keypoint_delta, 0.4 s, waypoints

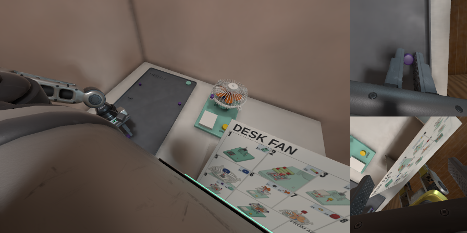R 380 56 28, 0 100 0, 38 0 -92, 110. L -213 485 213, 28 93 -25, -66 0 -75, 15. Base. Head 32 57. Camera 512, 0 84 54, 100 0 0

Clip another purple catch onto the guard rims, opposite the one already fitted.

R500500500 L546445513516501517494501497
